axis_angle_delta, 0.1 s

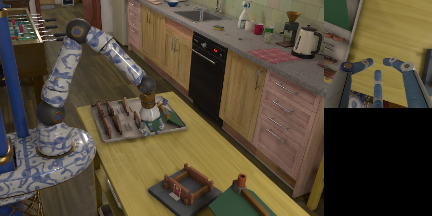R 465 -75 116, 17 12 -98, -22 -96 -15, 27, tips 0 -21 146, 19 11 146, -19 11 146. Base. Camera -30 -1207 900, 38 79 -47, 91 -41 4

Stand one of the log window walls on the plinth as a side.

position: 0.4 4.3 -0.4; rotation: 0.43 -0.10 0.90 8.9; gripper: 2.7; thumb: 0.0 0.0 0.0; index: 0.0 0.0 0.0; middle: 0.0 0.0 0.0
base: 0.0 0.0 0.0
